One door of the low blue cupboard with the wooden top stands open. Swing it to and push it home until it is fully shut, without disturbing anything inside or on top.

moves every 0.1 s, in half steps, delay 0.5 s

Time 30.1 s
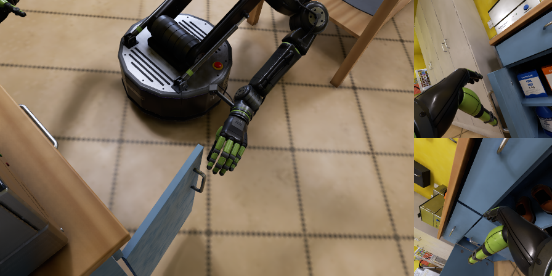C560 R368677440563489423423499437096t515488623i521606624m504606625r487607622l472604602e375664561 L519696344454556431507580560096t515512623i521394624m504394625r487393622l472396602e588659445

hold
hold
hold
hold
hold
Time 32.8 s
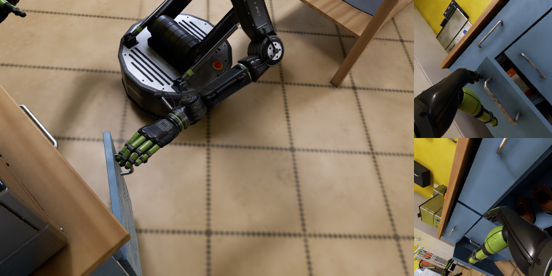C560 R368677440563489423423499437096t515488623i521606624m504606625r487607622l472604602e375664561 L466702347450558436543581540096t515512623i522394624m504394625r487393622l472396602e561683435

L465500468499502497500
L473498473
L482498479498500499500
L486498484
L490500486m500497500
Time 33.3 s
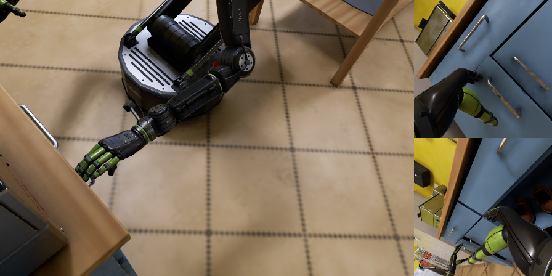C560 R367677440563489423423499437096t515488623i521606624m504606625r487607622l472604602e375664561 L444702336450558436548580536096t515512623i522394624m504394625r487393622l472396602e539686425

Li500497499m500495500
hold
Li500495498m500493499
L493502491i501494498m500492499
L508502507i501493498m500491499
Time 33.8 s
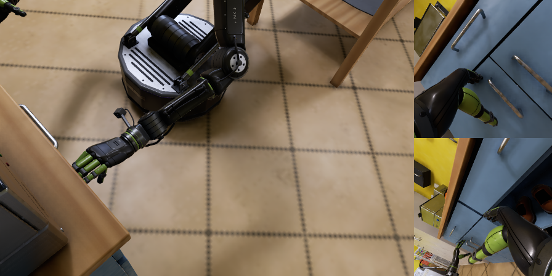C560 R368676440563489423423499436096t515488623i521606624m504606625r487607622l472604602e375664561 L439702332449557435548581533096t515512623i521397625m504398626r487393622l472396602e532681418

L527500527i501492497m500490499
L538494535i500498499m500496499e534536548
L538490537i500501500m500502500
L536490536m500504500
L541488545
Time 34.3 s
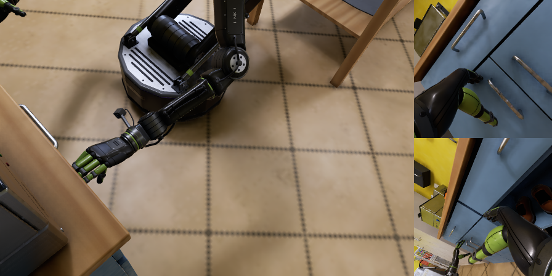C560 R368677440563489423423499437096t515488623i521606624m504606625r487607622l472604602e375664561 L439701332449556435548581533096t515512623i521396625m504397626r487393622l472396602e532681418

L545482559i500497499
R497498501 L542482562
L538484554
L528488535
L512494515
